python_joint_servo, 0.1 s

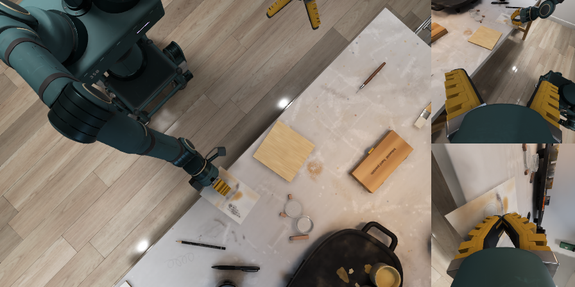R joints -10 66 -11 95 11 -39 74, 721 -93 24, 86 5 -52, 51 3 86, 0. L joints 30 28 -9 100 50 62 43, 529 366 199, 41 -71 -57, -89 -45 -7, 87. Torso joints 100. Camera 660 -67 977, -6 6 -100, 72 70 0
right.servo_j([-0.176, 1.156, -0.197, 1.658, 0.193, -0.680, 1.294])
right.gripper.move(0.000)
left.servo_j([0.532, 0.496, -0.164, 1.741, 0.879, 1.089, 0.746])
left.gripper.move(0.087)
torso.move(0.100)

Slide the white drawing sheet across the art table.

right.servo_j([-0.181, 1.143, -0.198, 1.716, 0.189, -0.715, 1.301])
